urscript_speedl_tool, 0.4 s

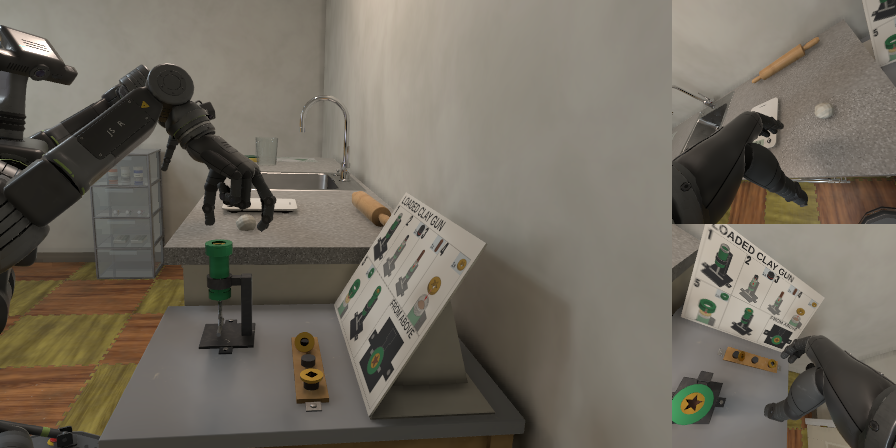R -155 181 791, 0 100 0, 98 0 -18, 75, tips 15 1 125, 23 91 126, 6 92 125, -10 40 66, -22 39 59. L -369 155 1266, 0 100 0, -88 0 -48, 96, tips 15 12 123, 21 -106 124, 4 -106 125, -13 -107 122, -28 -104 102. Camera 437, 1 23 97, 100 -3 0

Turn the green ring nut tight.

halt
